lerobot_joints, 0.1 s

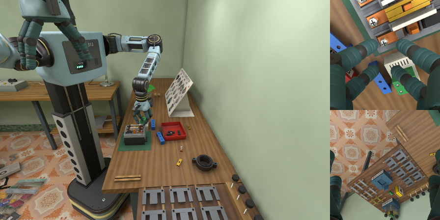R joints 135 62 -100 100 -62 115 144, 400 -299 507, 0 0 -100, 18 98 0, 112, tips 19 -66 131, 19 66 131, -19 66 132, -19 -66 131. L joints 95 24 -124 108 -97 58 -91, 390 73 104, 1 0 -100, -100 -8 -1, 20, tips 19 20 132, 19 -16 131, -19 -16 131, -19 16 131. Torso joints 791. Base. Camera 806 -546 582, -36 80 -48, 90 43 3
{"right_j1.pos": 135.5, "right_j2.pos": 61.5, "right_j3.pos": -99.9, "right_j4.pos": 100.2, "right_j5.pos": -62.3, "right_j6.pos": 115.2, "right_j7.pos": 143.5, "right_grip.pos": 100, "right_thumb_x.pos": 18.7, "right_thumb_y.pos": -65.8, "right_thumb_z.pos": 131.1, "right_index_x.pos": 18.6, "right_index_y.pos": 66.0, "right_index_z.pos": 131.3, "right_middle_x.pos": -18.6, "right_middle_y.pos": 66.0, "right_middle_z.pos": 131.6, "right_ring_x.pos": -18.6, "right_ring_y.pos": -66.1, "right_ring_z.pos": 131.5, "left_j1.pos": 95.2, "left_j2.pos": 24.3, "left_j3.pos": -124.0, "left_j4.pos": 108.3, "left_j5.pos": -96.9, "left_j6.pos": 58.0, "left_j7.pos": -90.7, "left_grip.pos": 18, "left_thumb_x.pos": 18.9, "left_thumb_y.pos": 20.3, "left_thumb_z.pos": 131.6, "left_index_x.pos": 18.6, "left_index_y.pos": -15.9, "left_index_z.pos": 131.4, "left_middle_x.pos": -18.6, "left_middle_y.pos": -15.5, "left_middle_z.pos": 131.2, "left_ring_x.pos": -18.6, "left_ring_y.pos": 15.5, "left_ring_z.pos": 131.1, "t1.pos": 791.3, "forward.pos": 0.0, "left.pos": 0.0, "turn_left.pos": 0.0}

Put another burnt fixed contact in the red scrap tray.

{"right_j1.pos": 135.4, "right_j2.pos": 61.5, "right_j3.pos": -99.9, "right_j4.pos": 100.2, "right_j5.pos": -62.3, "right_j6.pos": 115.2, "right_j7.pos": 143.5, "right_grip.pos": 100, "right_thumb_x.pos": 18.7, "right_thumb_y.pos": -65.8, "right_thumb_z.pos": 131.6, "right_index_x.pos": 18.6, "right_index_y.pos": 66.0, "right_index_z.pos": 131.3, "right_middle_x.pos": -18.6, "right_middle_y.pos": 66.0, "right_middle_z.pos": 131.6, "right_ring_x.pos": -18.6, "right_ring_y.pos": -65.5, "right_ring_z.pos": 131.3, "left_j1.pos": 97.0, "left_j2.pos": 24.9, "left_j3.pos": -122.5, "left_j4.pos": 111.6, "left_j5.pos": -96.0, "left_j6.pos": 59.7, "left_j7.pos": -83.3, "left_grip.pos": 14, "left_thumb_x.pos": 19.0, "left_thumb_y.pos": 16.4, "left_thumb_z.pos": 131.1, "left_index_x.pos": 18.6, "left_index_y.pos": -16.2, "left_index_z.pos": 130.6, "left_middle_x.pos": -18.6, "left_middle_y.pos": -15.6, "left_middle_z.pos": 131.1, "left_ring_x.pos": -18.6, "left_ring_y.pos": 15.6, "left_ring_z.pos": 131.0, "t1.pos": 791.3, "forward.pos": 0.1, "left.pos": -0.1, "turn_left.pos": 0.0}
